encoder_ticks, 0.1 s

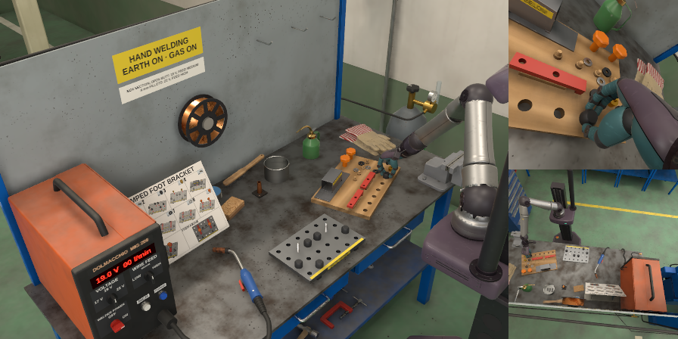R joints 52 54 22 93 -137 -9 96, 562 -261 36, 0 0 -100, 100 0 0, 20, tips 15 29 124, 24 65 125, 6 64 124, -10 40 59, -21 39 54. Torso joints 746. Base. Camera -437 1335 1332, 63 -54 -57, -67 -74 -5
2637,2661,2303,3109,488,1941,3143,20,15,29,124,24,65,125,6,64,124,-10,40,59,-21,39,54,746,0,0,2048

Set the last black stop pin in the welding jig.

2631,2648,2294,3111,490,1932,3150,6,18,60,111,21,47,119,6,50,118,-10,41,57,-21,40,53,746,0,0,2048
